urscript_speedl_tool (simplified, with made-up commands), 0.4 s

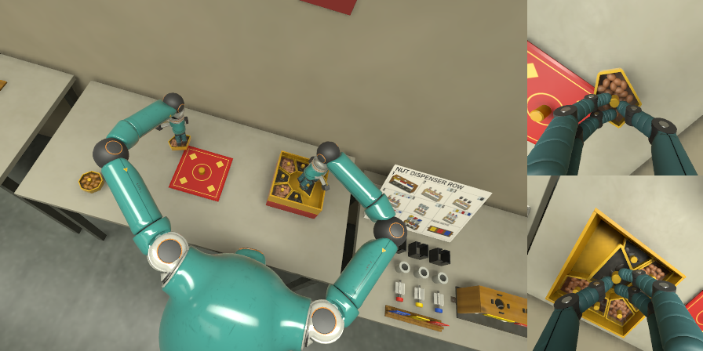R 320 1038 475, 0 100 -1, -92 0 -40, 3, tips 0 -11 146, 12 13 147, -12 6 145. L -193 1131 690, -1 100 1, -35 -1 93, 3, tips 0 11 145, 12 -13 147, -12 -5 144. Base. Camera 1208, 13 89 43, 99 -14 0

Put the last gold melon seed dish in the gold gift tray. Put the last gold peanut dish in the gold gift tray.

right: speedl(in_tool([0.007, -0.128, 0.003, 0.00, 0.01, -0.30]), a=5)
right: rq_move(255)
right: set_thumb([0.000, 0.004, 0.000])
right: set_index([0.000, -0.002, -0.002])
right: set_middle([0.000, -0.003, 0.001])
left: speedl(in_tool([0.000, 0.000, 0.000, 0.00, 0.00, 0.00]), a=5)
left: rq_move(255)
left: set_thumb([0.000, -0.004, -0.001])
left: set_index([0.000, 0.004, 0.000])
left: set_middle([0.000, 0.005, 0.000])
set_base([0.000, 0.000, 0.000])
